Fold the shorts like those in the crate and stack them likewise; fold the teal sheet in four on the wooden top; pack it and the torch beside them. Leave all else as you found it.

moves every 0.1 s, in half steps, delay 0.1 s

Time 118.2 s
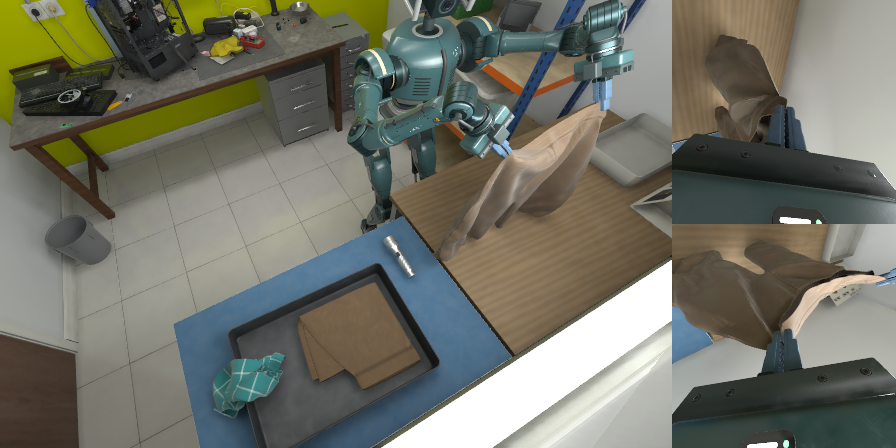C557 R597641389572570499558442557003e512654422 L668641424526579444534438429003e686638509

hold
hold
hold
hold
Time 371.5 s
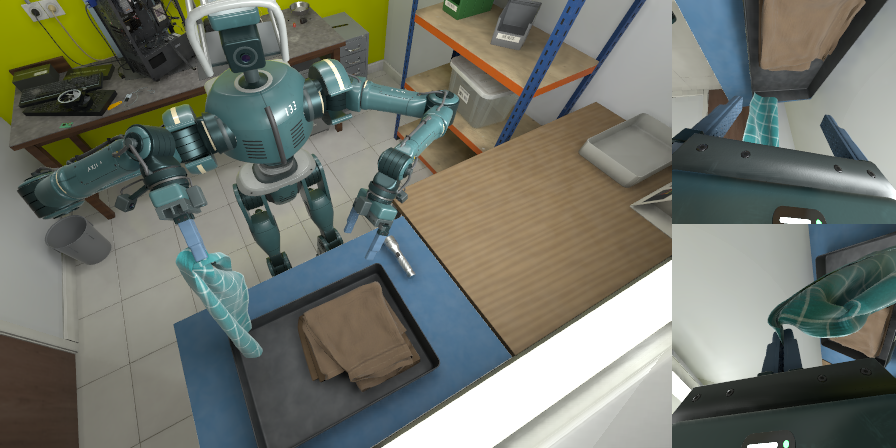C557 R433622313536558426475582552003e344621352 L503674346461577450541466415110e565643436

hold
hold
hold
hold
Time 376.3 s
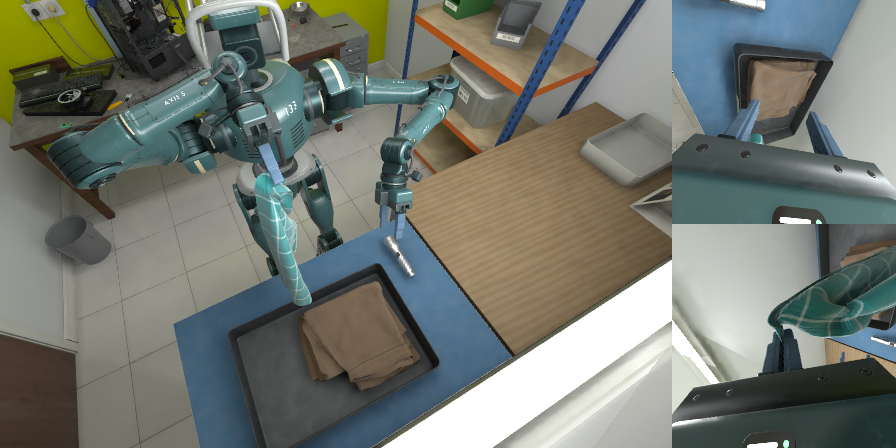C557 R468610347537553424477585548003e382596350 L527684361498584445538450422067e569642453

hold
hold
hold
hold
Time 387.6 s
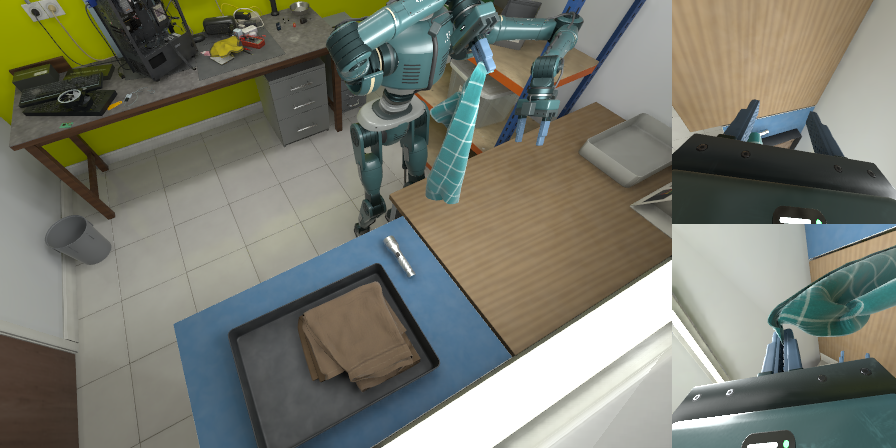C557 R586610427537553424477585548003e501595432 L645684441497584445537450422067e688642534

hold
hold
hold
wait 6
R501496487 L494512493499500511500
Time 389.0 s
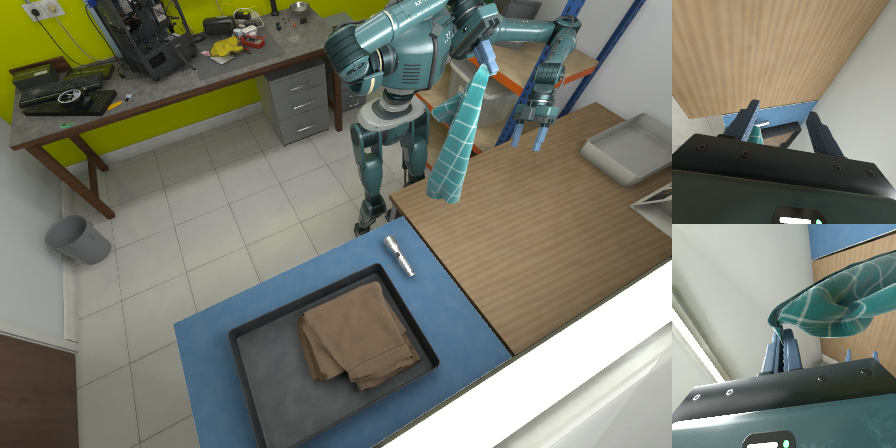C557 R586608422537552423478585547003e500596431 L643688438485581444544454423067e688645535

R500490469 L484524488497498526500
R500490469498500499500 L484524486497500526500
R500490469 L486524485497500526500
R500490469498500499500 L486526485497500526500
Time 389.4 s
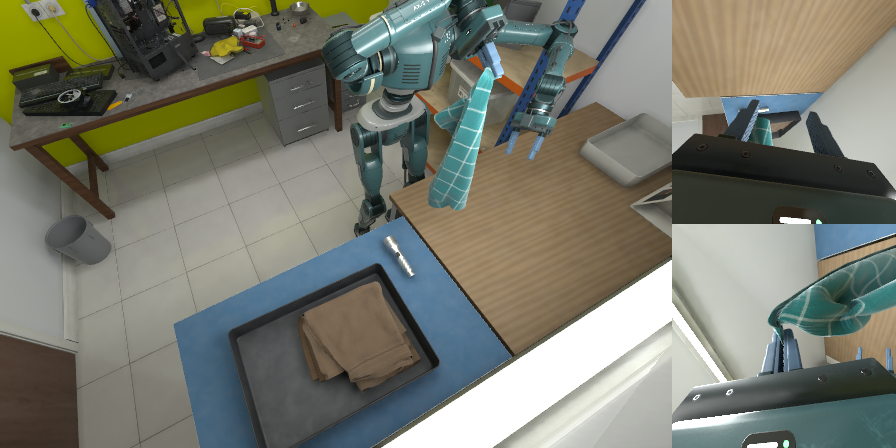C557 R586606416538551423478586546003e498598430 L639694435470575441553462424067e688649536

R500490469 L486524485495500526500
R500490469498500499500 L486524485495500526500
R500490469 L486524487497500526500
R502490470496500501500 L484524488497500526500
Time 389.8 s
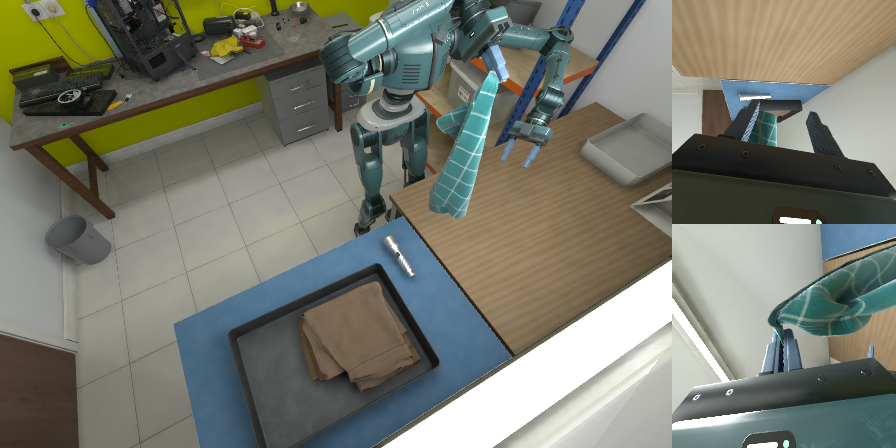C557 R586604409538550422479587545003e497600429 L636699432456566439560471425067e687654536

R502490470 L484524488497500526500
R500490471498500499500 L486522487497500526500
R500490469 L488522485495498526500
R500490469498500499500e494500502 L488522485495498526500
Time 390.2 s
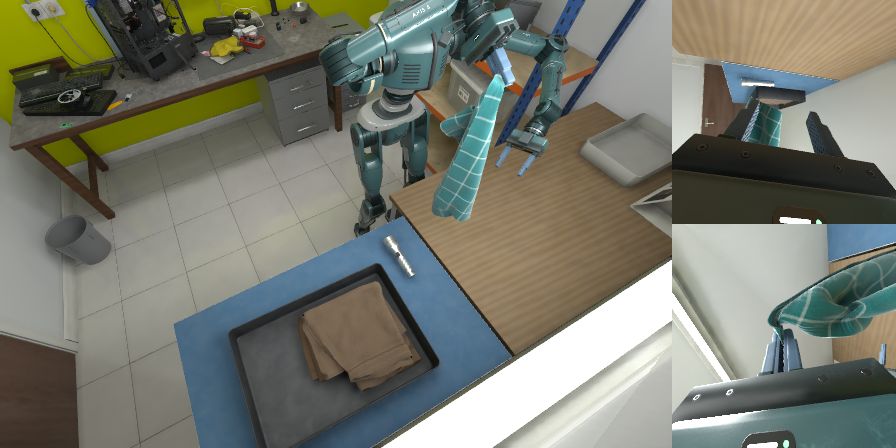C557 R586602402538549421479587544003e496601428 L633704430445555438565481426067e686660535

R500490469 L488524487497500526500
R500488469498500499500 L488522487497500526500
R500490469498500499500 L488522487495500526500e482546495
R500490469 L488524487495500526500
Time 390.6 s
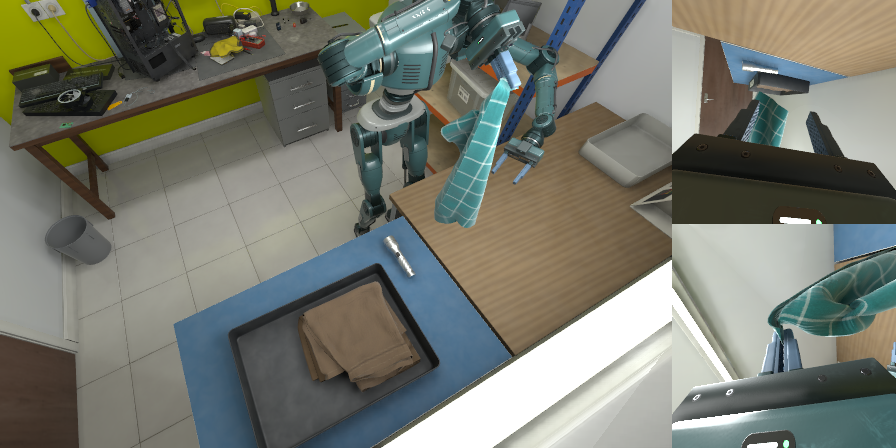C557 R586599395538548421479588543003e496602428 L630709427436542436568492427067e683670534

R500490471498500499500 L490522486496500524500
R502494483 L493512491498500515500
R500498494 L498504499
hold
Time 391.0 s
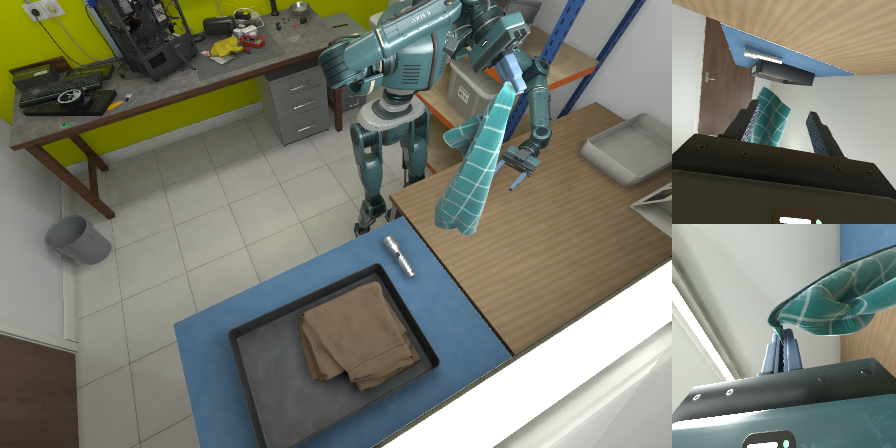C557 R586598390538547420480588542003e496603427 L628713424431531435568500427067e679679532

hold
hold
hold
hold
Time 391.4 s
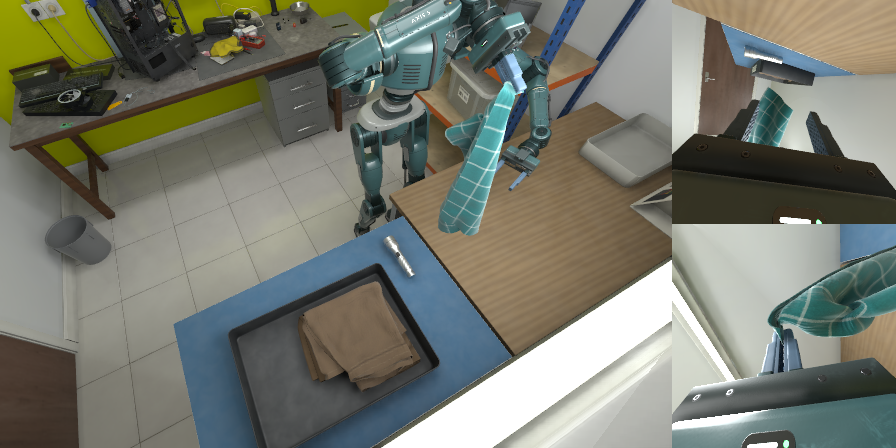C557 R586598390538547420480588542003e496603427 L628713425431531435568500427067e679679533

hold
hold
hold
hold
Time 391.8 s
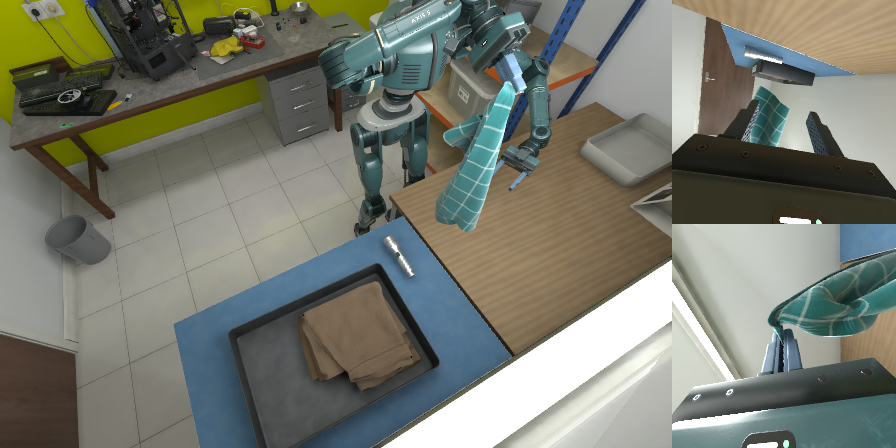C557 R586598391538547420480588542003e496603427 L628713425431531435568500427067e679679533

hold
hold
hold
hold
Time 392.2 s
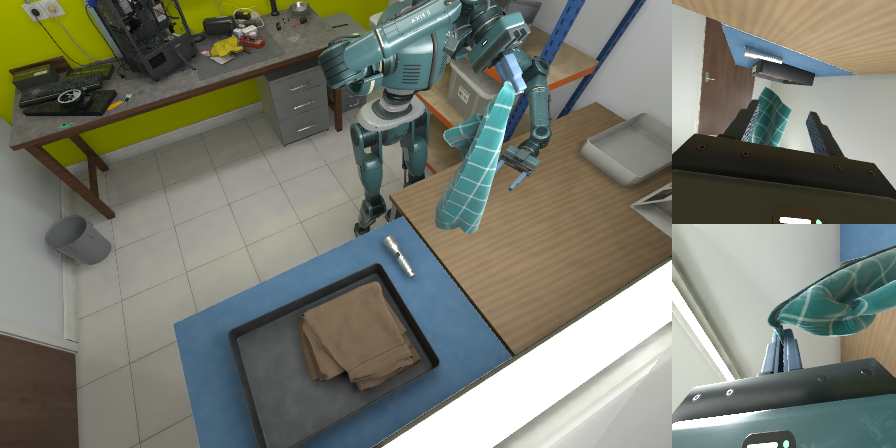C557 R586598391538547420480588542003e496603427 L628713425431531435568500427067e679679533

hold
hold
hold
hold
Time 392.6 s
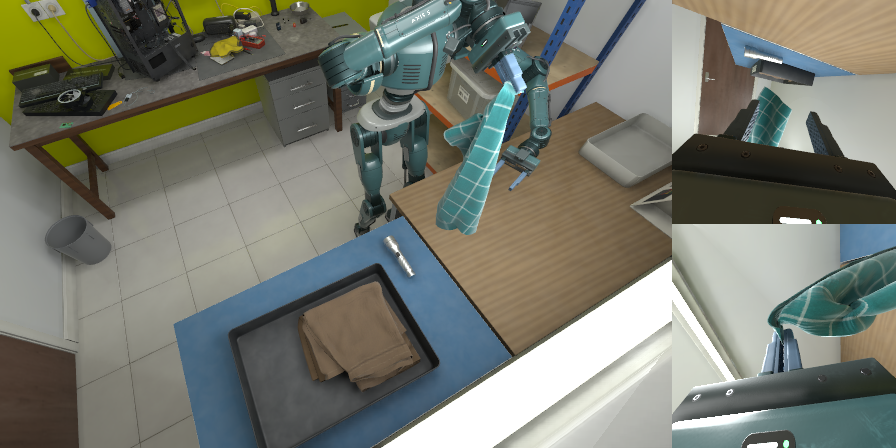C557 R586598391538547420480588542003e496603427 L628713425431531435568500427067e679679533

hold
hold
hold
hold
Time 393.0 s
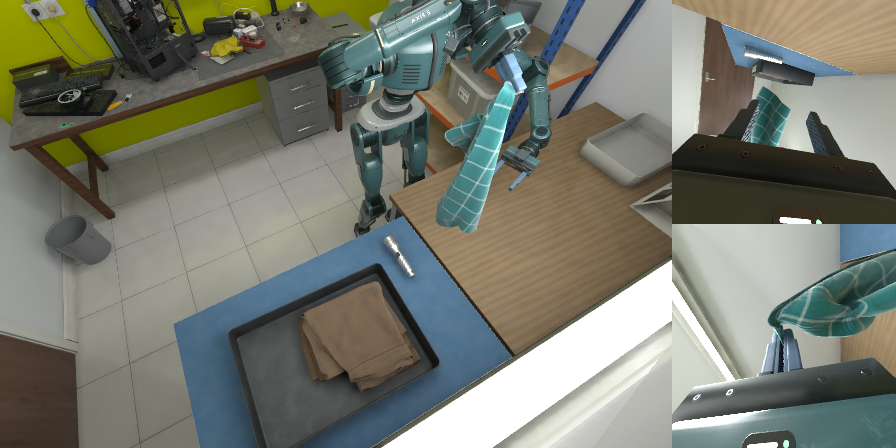C557 R586598391538547420480588542003e496603427 L628713425431531435568500427067e679679533

hold
hold
hold
hold
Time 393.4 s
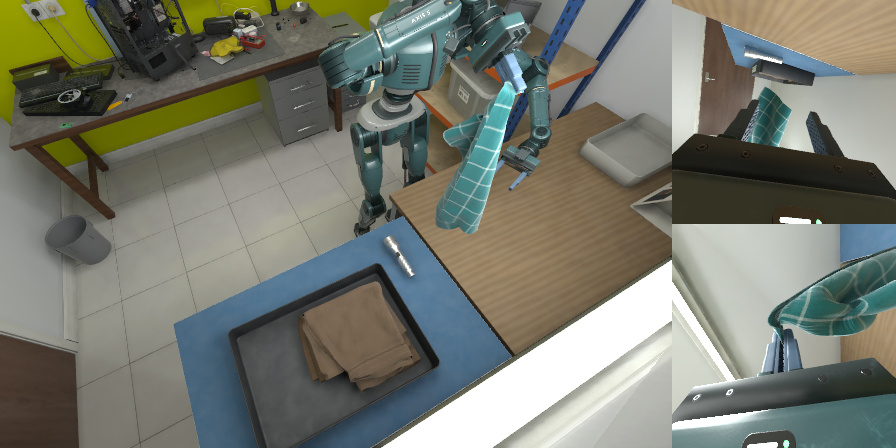C557 R586598391538547420480588542003e496603427 L628713425431531435568500427067e679679533

hold
hold
hold
hold
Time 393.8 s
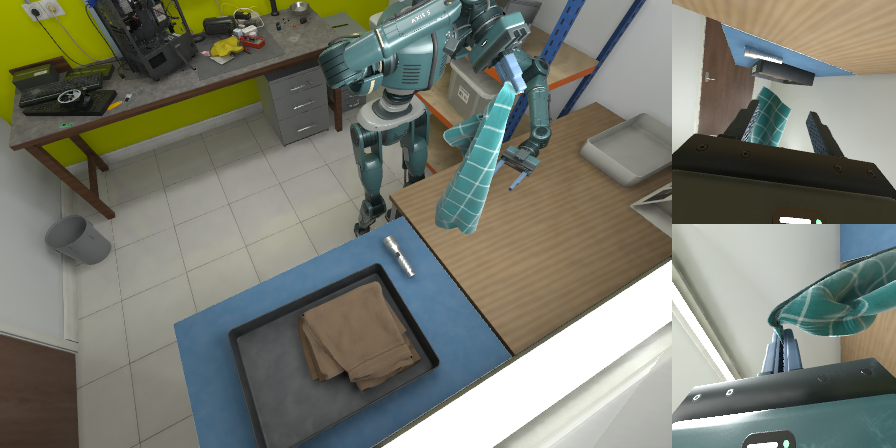C557 R586598391538547420480588542003e496603427 L628713425431531435568500427067e679679533

hold
hold
hold
hold
hold
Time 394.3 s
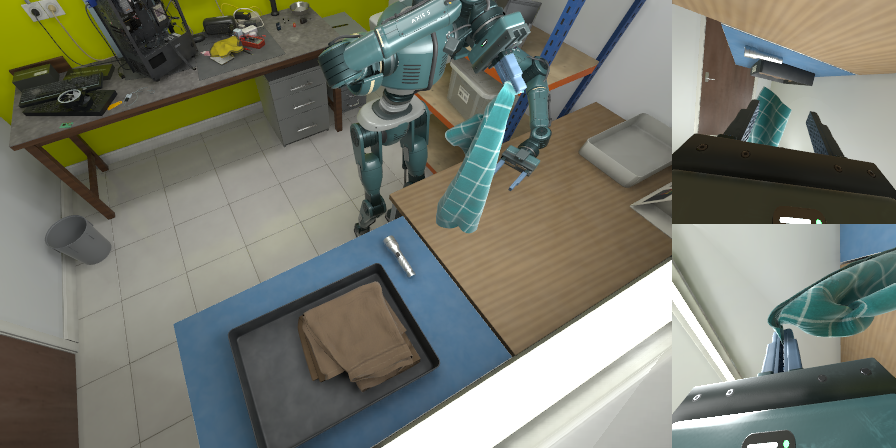C557 R586598391538547420480588542003e496603427 L628713425431531435568500427067e679679533

hold
hold
hold
hold
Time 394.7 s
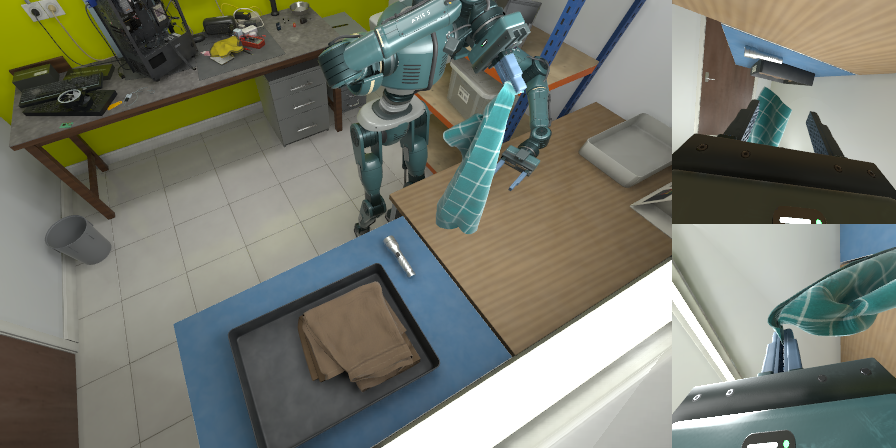C557 R586598391538547420480588542003e496603427 L628713425431531435568500427067e679679533

hold
L469502492497486503500
L439504483493472506500
L425504483491468507500
L427500483489466507500
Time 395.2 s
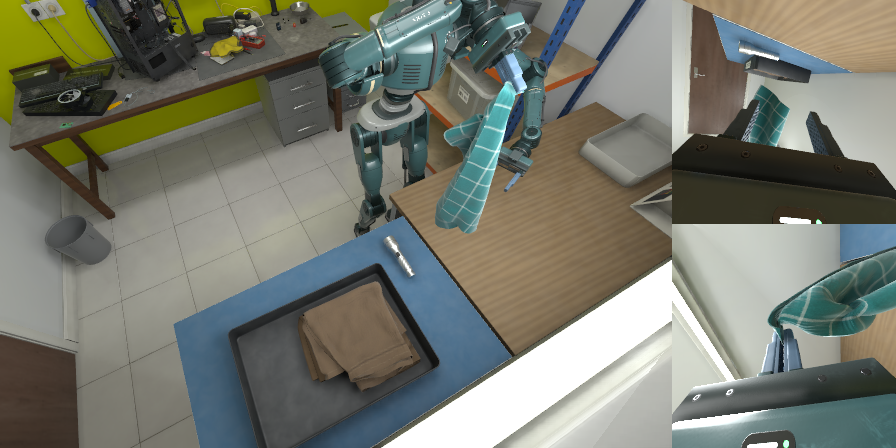C557 R586598391538547420480588542003e496603427 L622713423437528428575500434067e678681533

L427500483489466507500e494494454
L427500485489466507500e485502444
L430504486491466507500
L432504486491468507500
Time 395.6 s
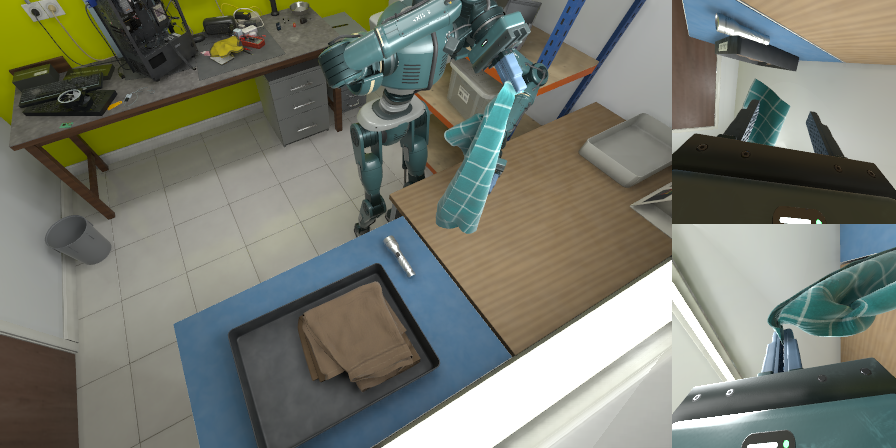C557 R586598391538547420480588542003e496602427 L606713419455519413589499454067e675681524

L434504479491470505500
L438502469492472500497
L437502466494474500500
L436502464494474502500
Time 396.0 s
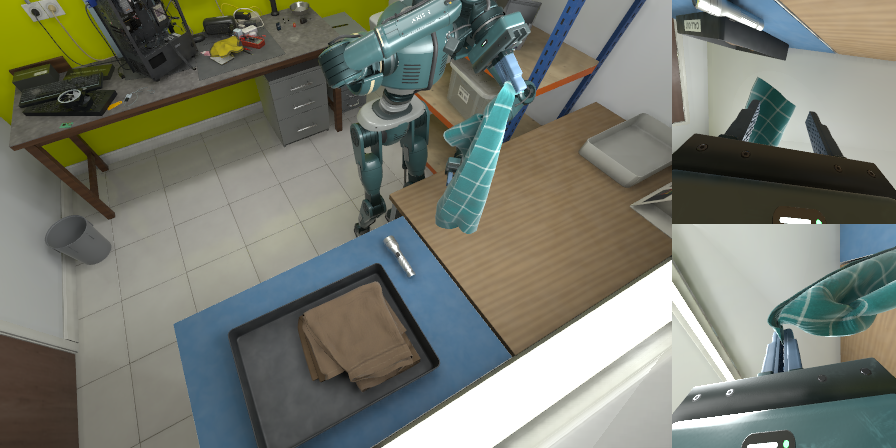C557 R586598391538547420480588542003e496603427 L591714415475512404597500475064e663691513

L437502466494474502500
L437502466494474502497
L437502466494474500500
L440504469494476500500
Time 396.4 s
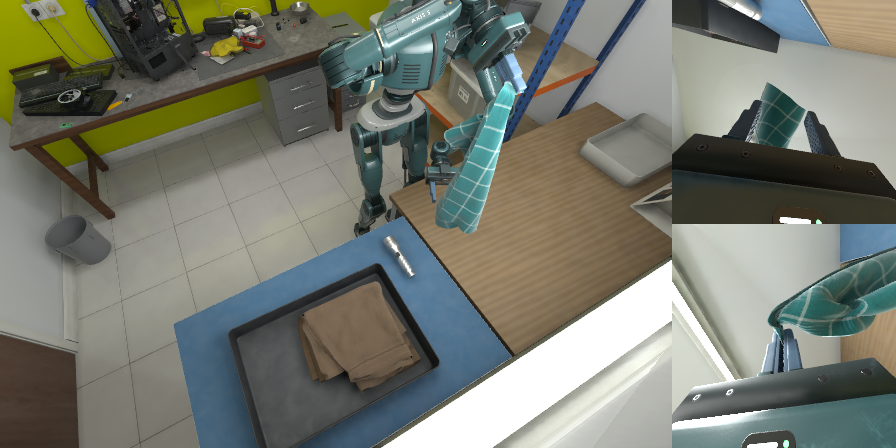C557 R586598391538547420480588542003e496603427 L578714407494507400600500494061e643700503

L462502483496484501500
L488500495
hold
hold
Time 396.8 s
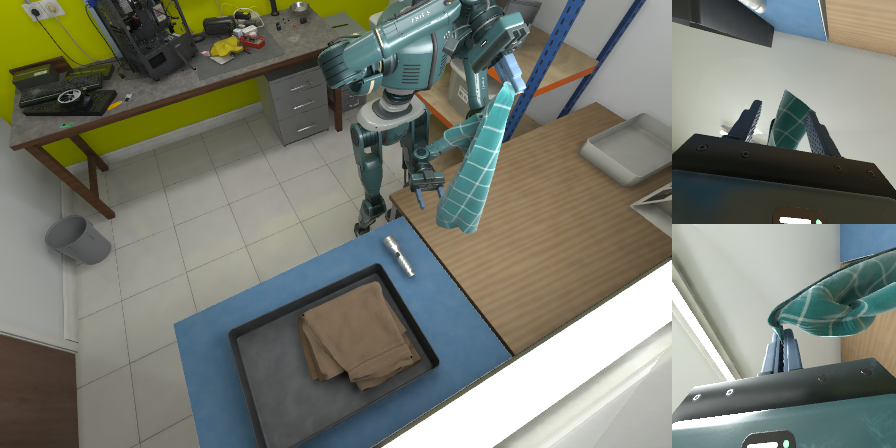C557 R586598390538547420480588542003e496603427 L569714403506503400600500506061e629704498

hold
hold
hold
hold
hold
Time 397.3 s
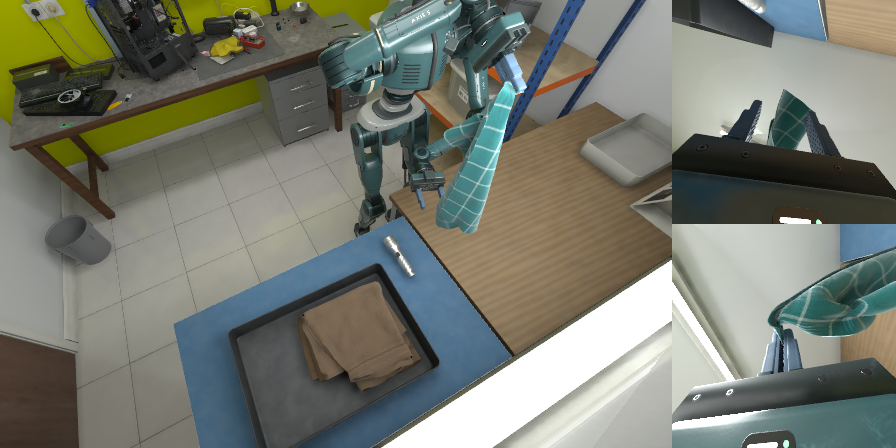C557 R586598391538547420480588542003e496603427 L569714403506504400600500506061e629704498

L499500482500492500495
L501500465498484501489
L499498457498482501500
L499500459498482499495
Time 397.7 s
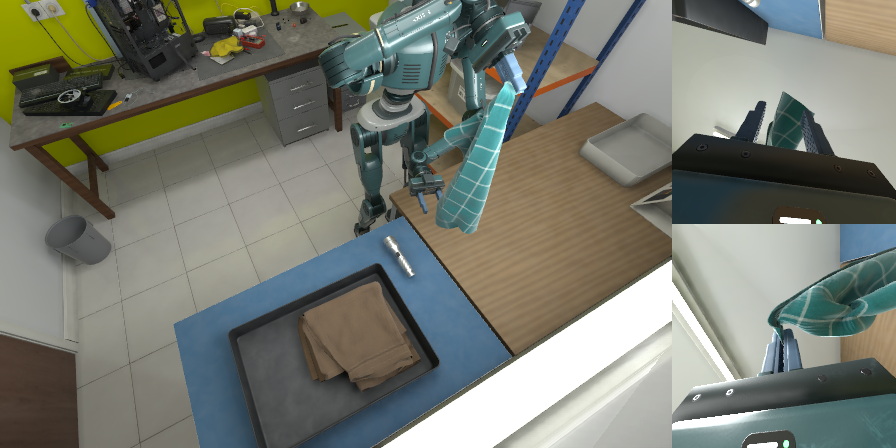C557 R586598391538547420480588542003e496603427 L569714398513503401599500513050e624703496

L505500459498486499500
L510500462498490501494
L513500463498490501500
L512500468498490501500e475480478
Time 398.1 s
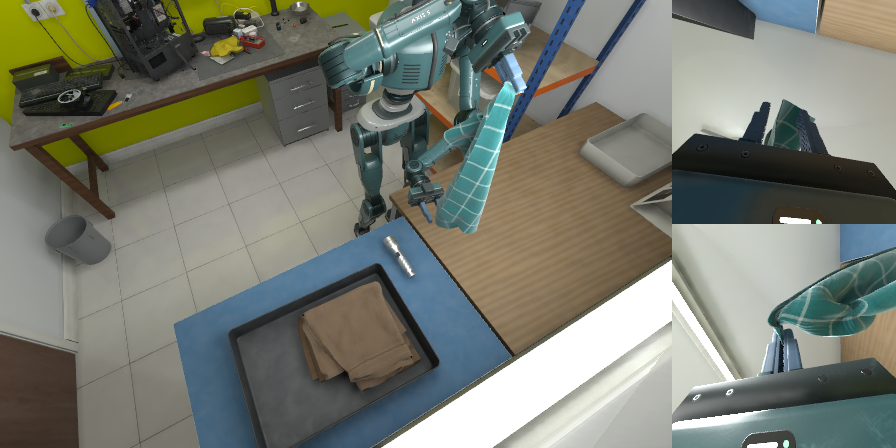C557 R586598391538547420480588542003e496603427 L571714389523501403597500523039e615701492

L507500479
hold
L502500499
L502500499500500500462
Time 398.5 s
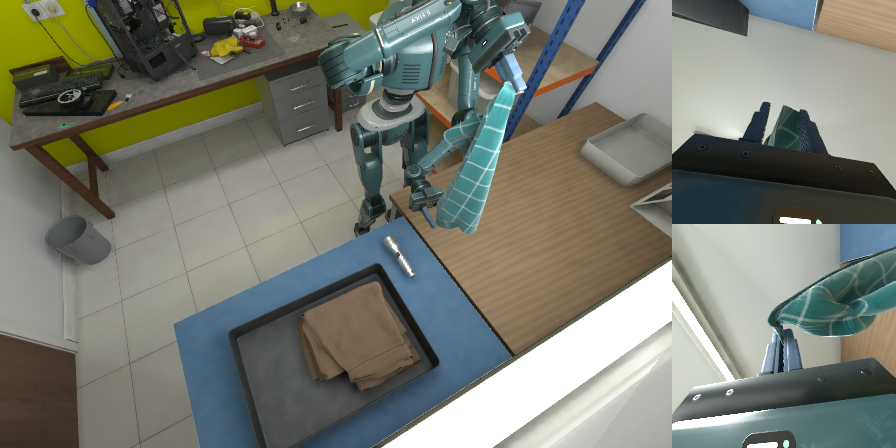C557 R586598391538547420480588542003e496602427 L572714386526500403597500526039e611698488

L500500500
hold
hold
hold
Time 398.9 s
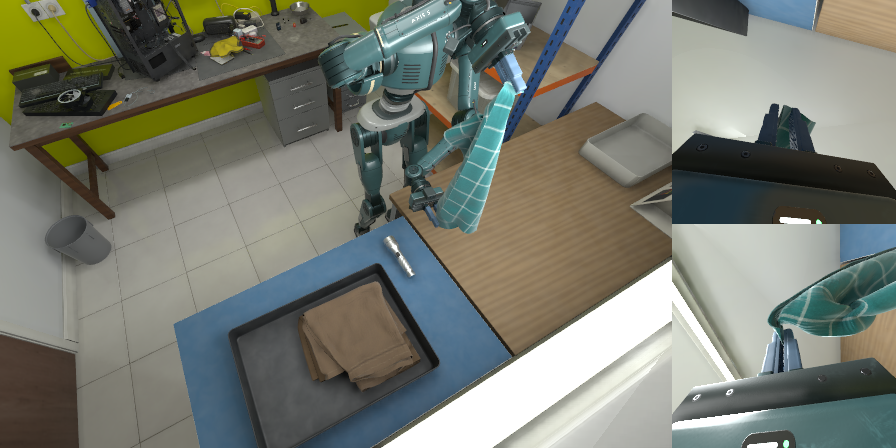C557 R586598391538547420480588542003e496603427 L572714385526500404596500526012e611698488

hold
hold
hold
hold
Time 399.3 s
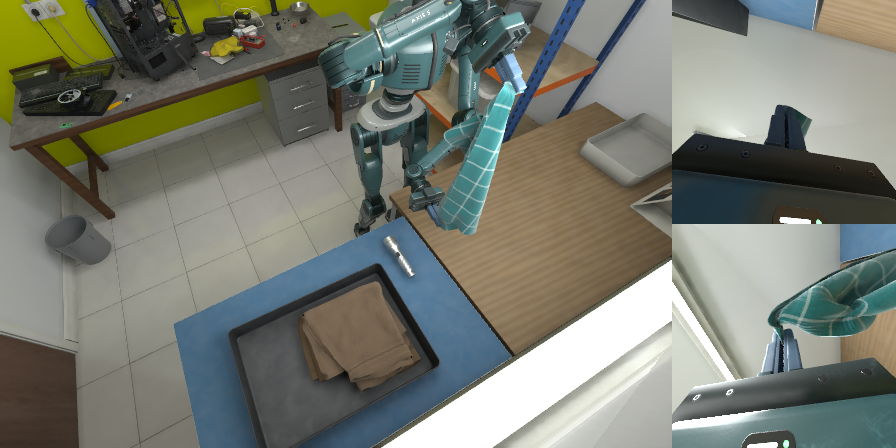C557 R586598391538547420480588542003e496603427 L572714386526500403597500526002e611698489

hold
hold
hold
hold
hold
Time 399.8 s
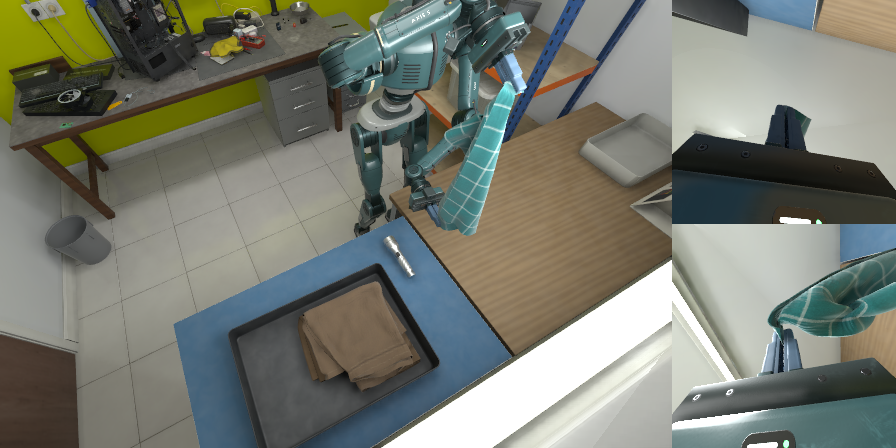C557 R586598391538547420480588542003e496603427 L572714386526500403597500526002e611698489

hold
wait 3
R496502501 L520496511502512499500
R492506500501500502500 L540490524504524499500
R490508503 L552486531506530498500
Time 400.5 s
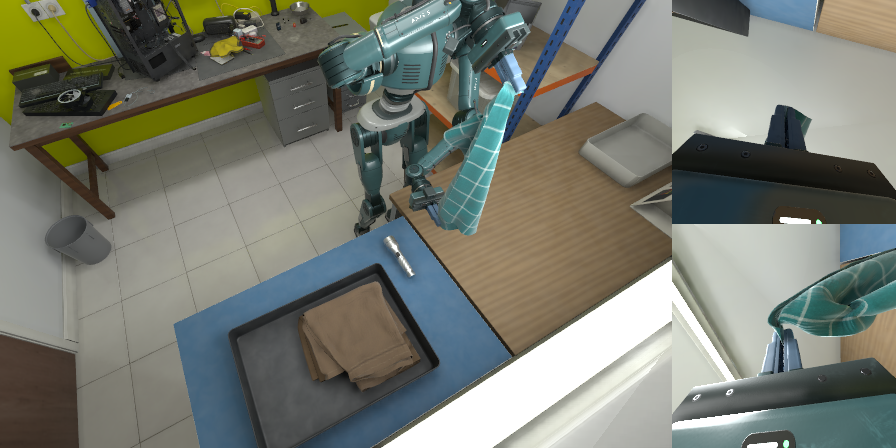C557 R586598391538547420480588542003e496603427 L573714386523501403597500523002e615699489

R490506503 L548484532504532501500
R488506501 L546486533504532501500
R490506501502500499500 L546488533504530499500e602472532
R490506501 L546488533504530499500
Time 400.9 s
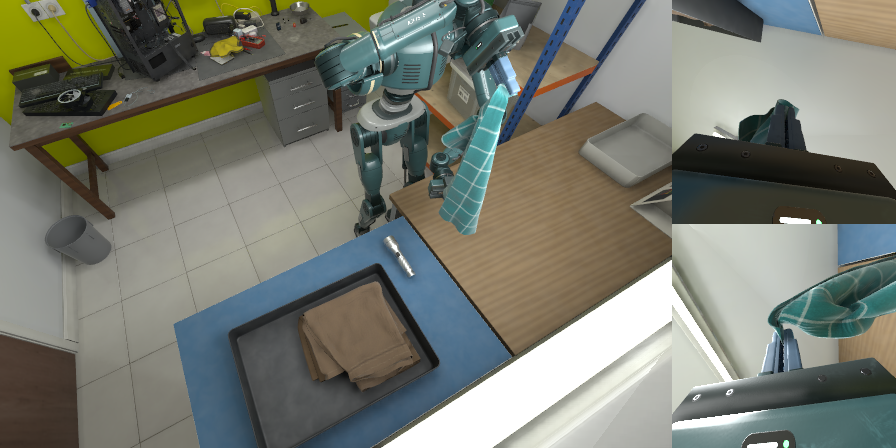C557 R583600391538547421479588543003e493604427 L584711393501505400600500501002e640699497

R490506501 L548488532506530500500
R490508501 L546488533506530500500
R490508501 L546486533506530498500
R490512503502500501500 L547480529507530496500
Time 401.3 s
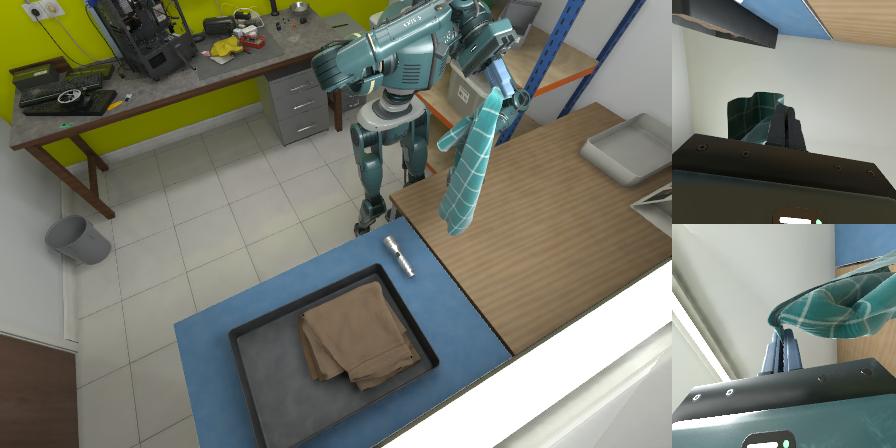C557 R581601391538548421479588543003e491605427 L594709401479509403598500479002e659690505

R493516506 L548476524511530495500
R493518506502500501500 L547474520512528492500
R493518504 L549474520512528492500e554412516
R493518504502500501500 L548472522512530492500e545416519
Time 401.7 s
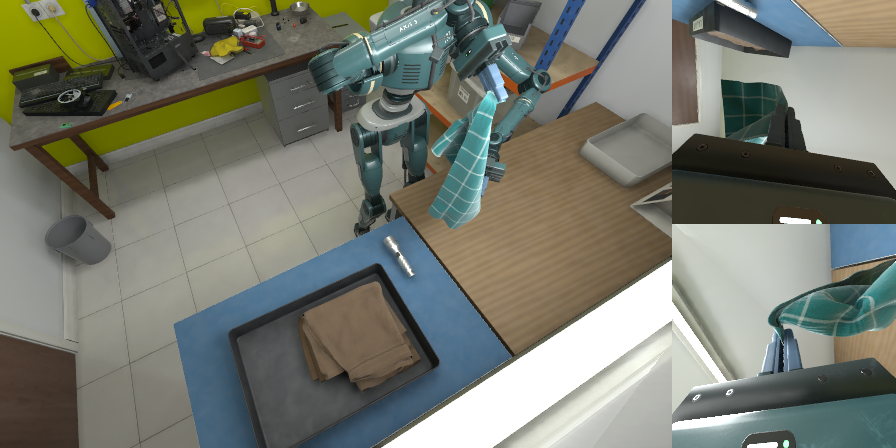C557 R580604392538550422478587545003e489606427 L605704406460518410591499459002e673676512

R493518504502500501500 L549474522512530492500
R493518504502500501500 L552474523512528491500
R493518504502500501500 L550474524512528491500e518474528
R491518505502500501500 L550474524514528492500
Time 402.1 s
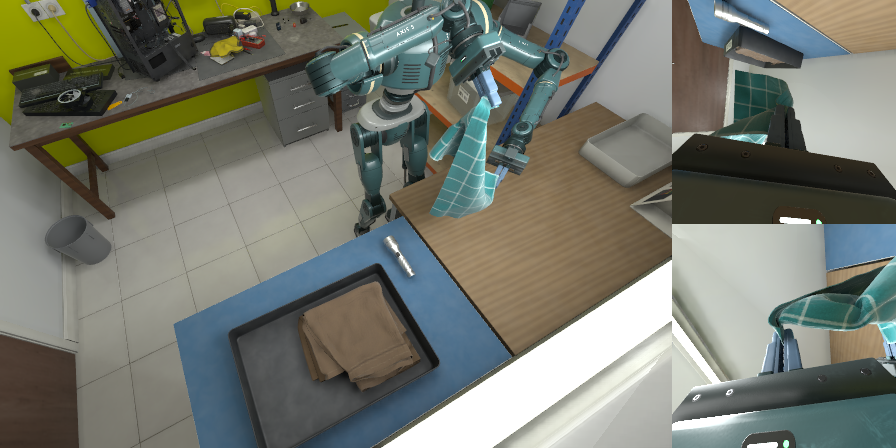C557 R578608393537551423478586546003e488608426 L616699411444528423580498441002e681662517

R493520506502500501500 L549476522514526490500
R496524507502500501500 L536462517505518480500
R498528507505500503500 L522454513498508469500
R498528507 L515450508496502464500
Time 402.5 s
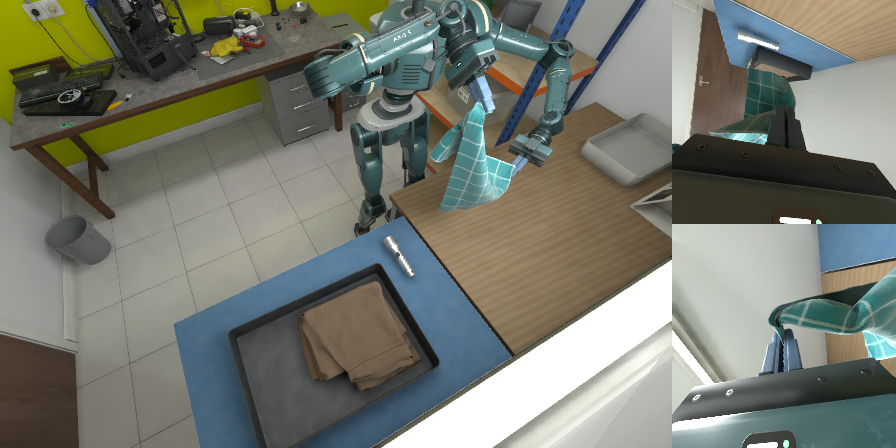C557 R577613394537553424477585548003e486610426 L626692415435540436569496428002e684656521

R498528507502500501500e496504499 L515450508496500462500
R498530507502500501500e498502501 L515448508496502462500
R498530507504500501500 L517448508494502462500
R500530506504500501500 L516450506494500464500
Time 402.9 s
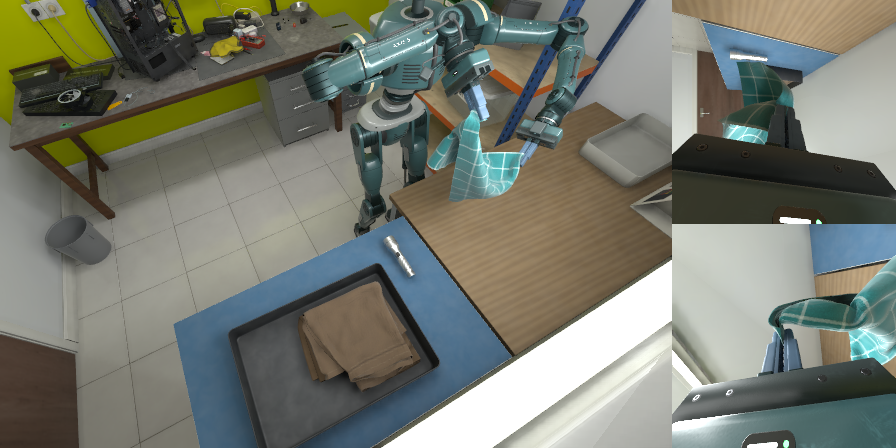C557 R576619395536556425475583550003e485611426 L629681417447554435564475427002e685639522

R500530506505500503500 L516448506494500464500
R500530508 L517446508496502462500e489438507
R498530509502500501500 L519448507496502462500
R498528507502500501500 L519446507494500462500
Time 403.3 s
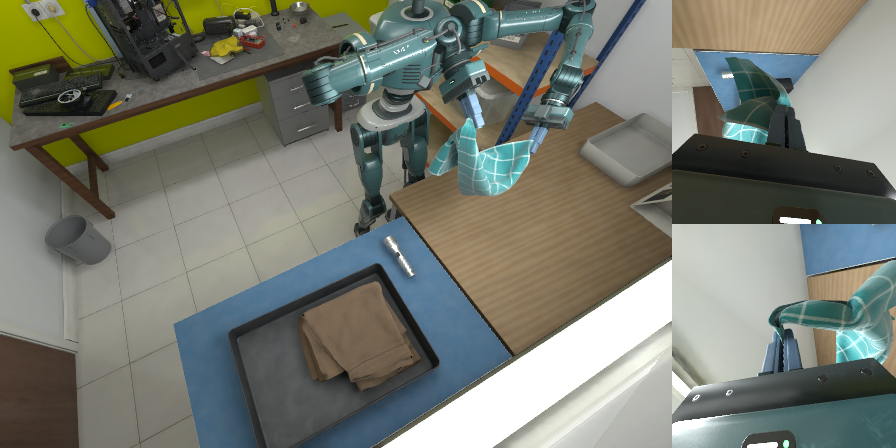C557 R576626397535558427474581553003e485613425 L633670419463564433554456428002e684625524

R498530507505500503500 L519448507494500464500
R500530506505500503500 L519446507494500462500
R500532508505500503500 L517444508496500464500e485456506
R507540511505500503500 L510432506496494472500e481452505
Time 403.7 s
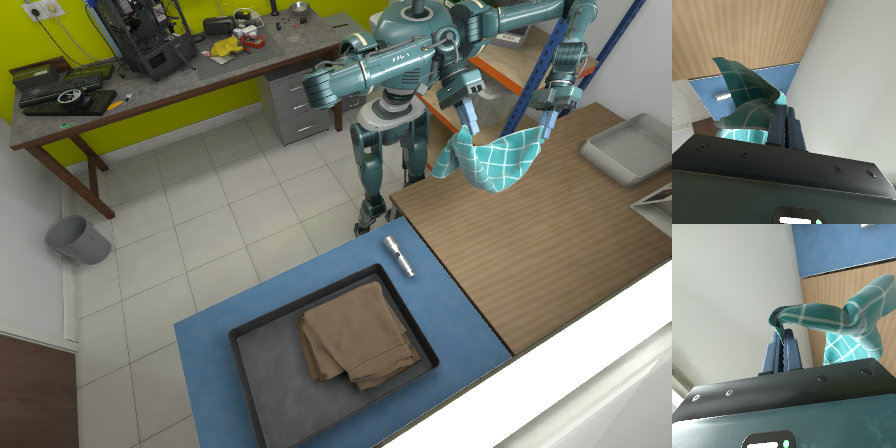C557 R576632398534561429473579555003e485615424 L638658420481569430539440430002e682616526

R516552514507500502500 L505418505496490478500e478452504
R521558517509500504500 L502414506495486483500e476452504
R521558517509500504500 L502414506495486483500e476452502
R519558518509500504500 L501414504495486483500e473454501
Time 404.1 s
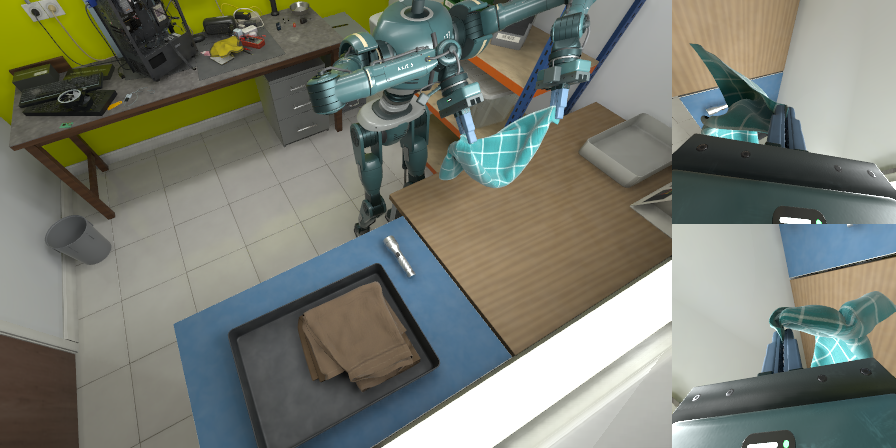C557 R579642401533565432472576559003e488618422 L639642421498569427533432434002e677606527

R519558518509500504500 L501414504495486483500e469454500
R521558517507500504500 L501412504495486483500e467454501
R521556517507500504500 L502414506495486483500e467456501
R519558518510500506500 L502416506494486485500e465458499
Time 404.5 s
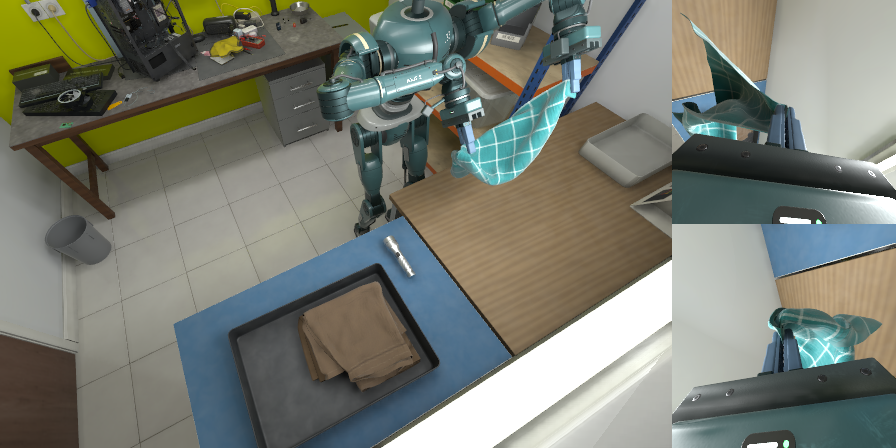C557 R583655405531570436470571563003e494621420 L640623422515565426530426440002e671596527

R519556518509500504500 L502414506494486485500e463460500
R521558515509500504500 L502412506495486483500e458460497
R519554516509500504500 L500418506495486483500e460464497
R511534509 L501450504e475478499
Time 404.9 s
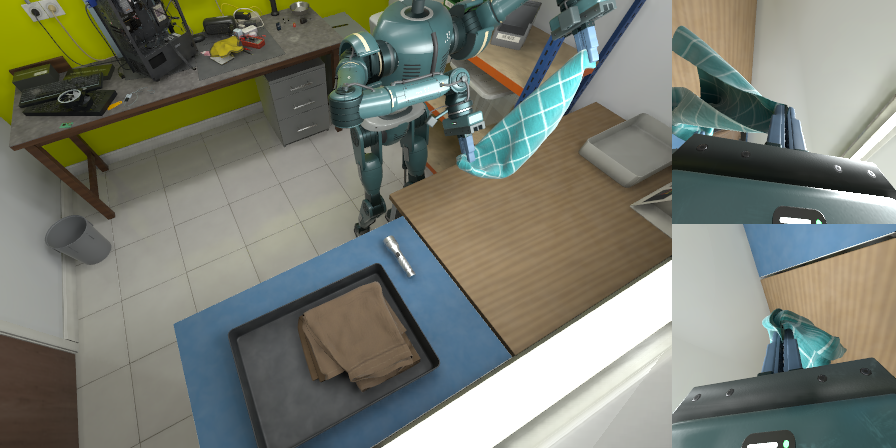C557 R588667408529575440468566568003e500625418 L640604423530560426527420446002e663587527

L500482500499496496500e492492500
L502500499
R500498500
hold
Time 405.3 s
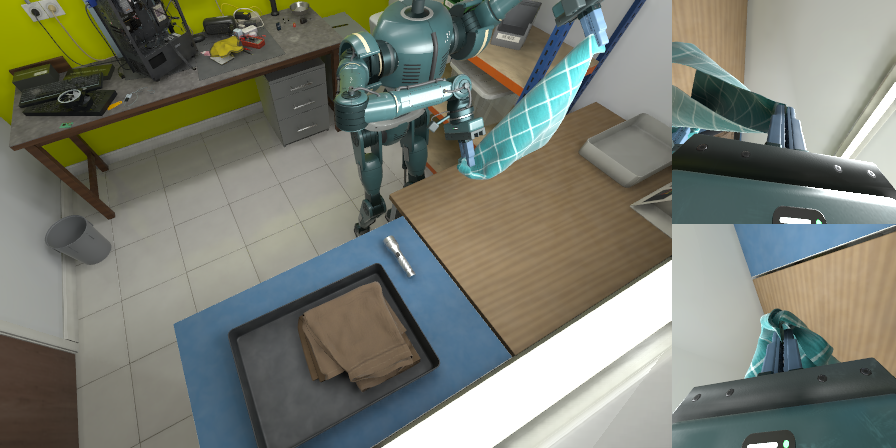C557 R589672409528577442467564569003e502627417 L640598424536558427525418448002e659584526

L500500500
hold
R500498500
hold
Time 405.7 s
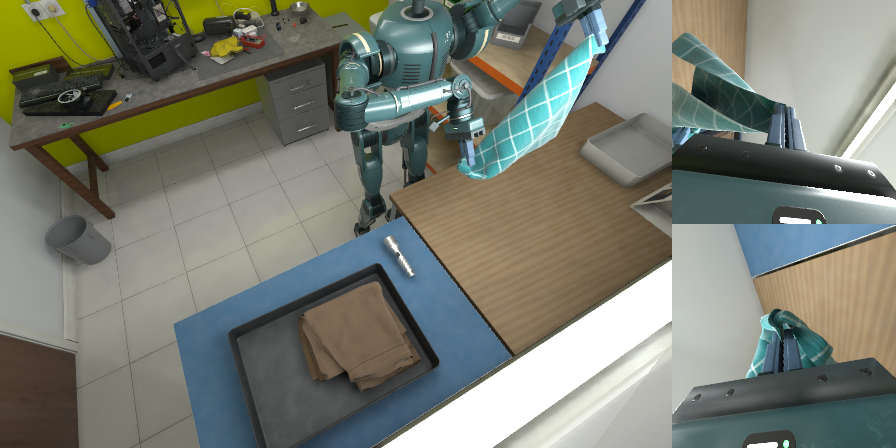C557 R589672409528577442467564569003e502627417 L640598424536558427525418448002e659584526

hold
hold
R501504502502500501540
R508520506507500504540
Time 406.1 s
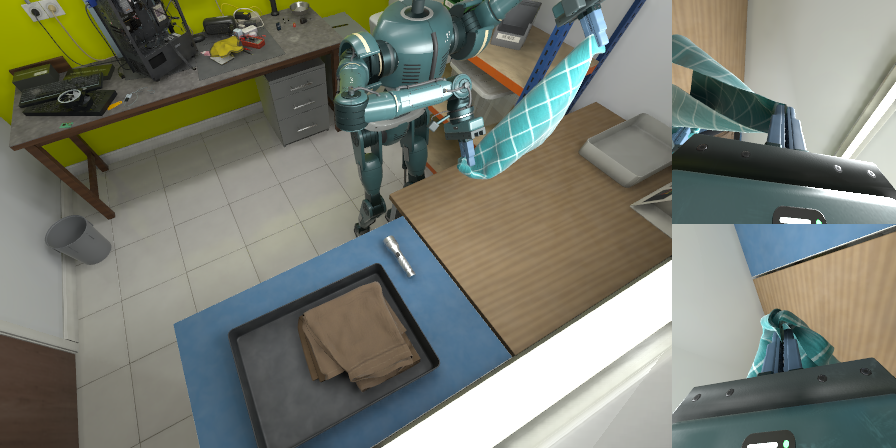C557 R589671409528577442467564569003e502627417 L640598424536558427525418448002e659584526

R509536510514498506540
R474534509508496500533
R429522507499492488530
R407516507493490483500e371522521
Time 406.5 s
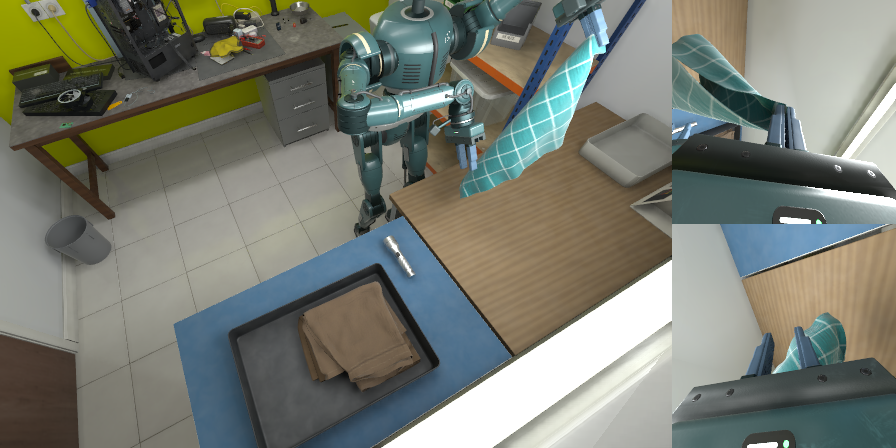C557 R589677411527581447465559573034e501629417 L641598424536558427525418448002e659584526

R404516506491490482517e361526536
R410514504491490482500
R417514506493490483500
R445508505495494491500
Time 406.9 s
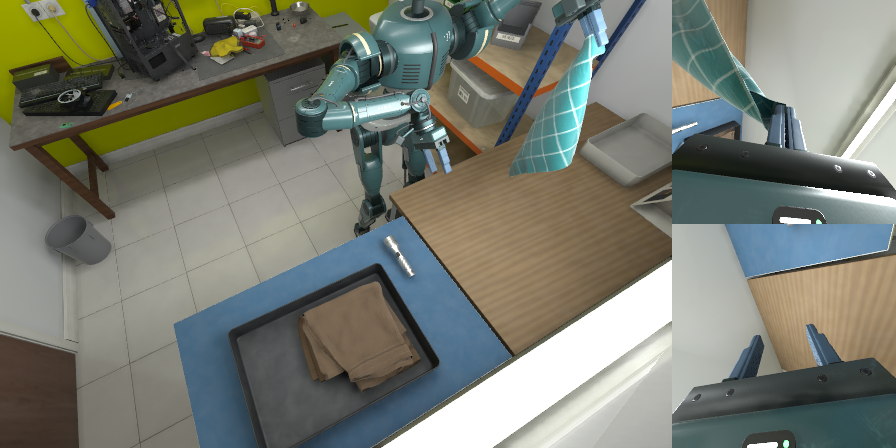C557 R568680412541573445468568566060e472636424 L640598424536558427525418448002e659584526

R480502501
hold
hold
hold
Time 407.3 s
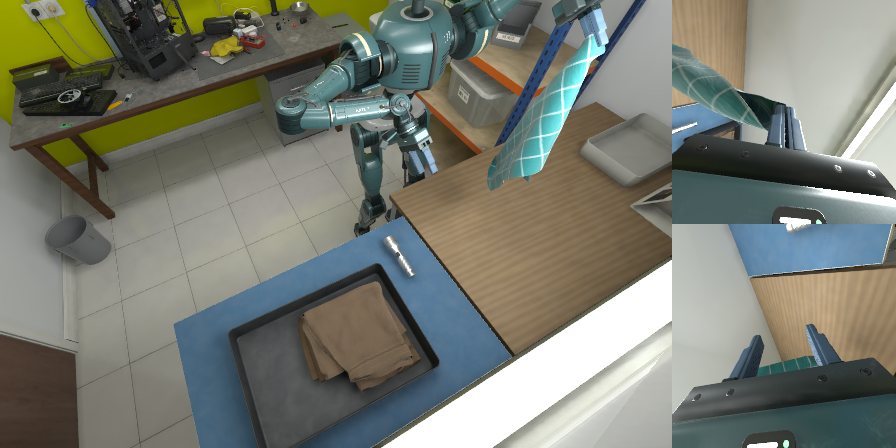C557 R561681412546570445469571563060e462638430 L640598424536558427525418448002e659584526

hold
hold
R499502498
hold
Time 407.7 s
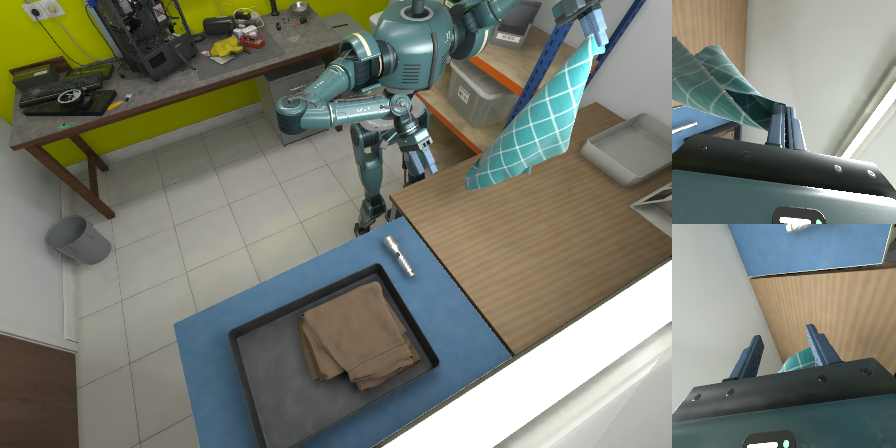C557 R561681412546570445469571564060e462638430 L640598424536558427525418448002e659584526

hold
hold
hold
hold
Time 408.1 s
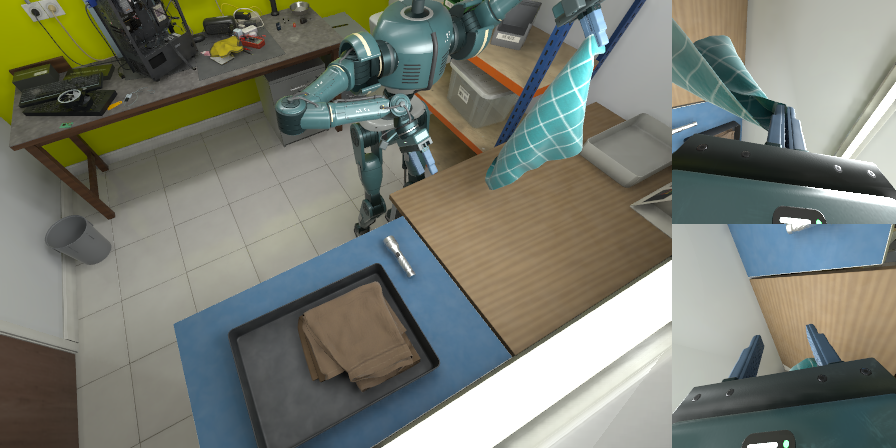C557 R561682412546570445469571564060e462639430 L640598424536558427525418448002e659584526

hold
hold
hold
hold
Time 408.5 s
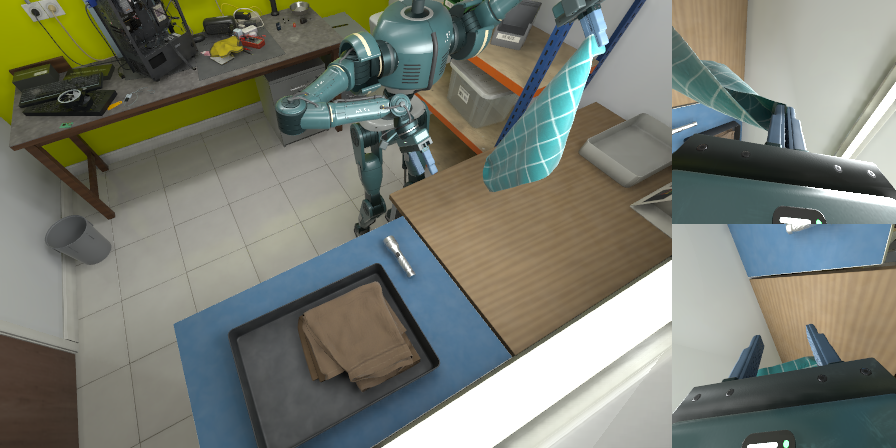C557 R561682412546570445469571564060e462639430 L640598424536558427525418448002e659584526

hold
hold
hold
hold
